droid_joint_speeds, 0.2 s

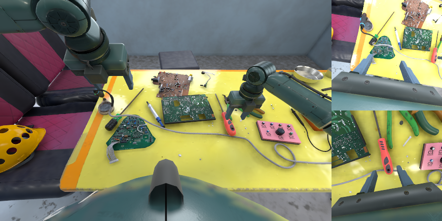R joints 53 46 -55 88 65 -94 33, 501 -285 693, 2 2 -100, 1 -100 -2, 55. L joints 112 43 -95 123 88 -86 80, 425 137 915, 37 0 -93, 0 -100 0, 76. Torso joints 236. Base. Head 0 48. Camera 108 0 1163, 67 0 -74, 0 -100 0

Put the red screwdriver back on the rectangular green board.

[0.00, 0.00, 0.00, 0.00, 0.00, 0.00, 0.00, 0.50, 0.03, 0.10, 0.04, 0.09, 0.07, -0.04, -0.03, 0.31, 0.000, 0.000, 0.000, 0.00, 0.00, 0.00]
